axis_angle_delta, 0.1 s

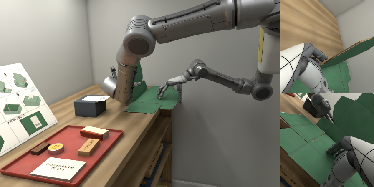R 558 -219 853, 22 8 -97, 91 35 23, 104, tips 9 -11 133, 25 107 136, 7 112 135, -11 113 131. L 719 -85 942, -36 -93 -7, -82 28 50, 104, tips 9 10 133, 24 -110 136, 7 -113 135, -11 -113 131. Base. Camera 126 950 1226, 45 -85 -26, -89 -46 -4

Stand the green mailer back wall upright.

right position: -0.3 -0.2 -0.9; rotation: -0.26 0.96 -0.05 2.2; gripper: 8.9; thumb: 0.0 0.0 0.0; index: -0.1 -0.9 0.2; middle: 0.0 -1.1 0.2; ring: 0.0 0.0 0.0
left position: 0.0 0.0 0.0; rotation: 0.13 0.77 0.62 0.2; thumb: 0.0 0.0 0.0; index: 0.0 -0.3 -0.1; middle: 0.0 0.0 0.0
base: 0.0 0.0 0.0
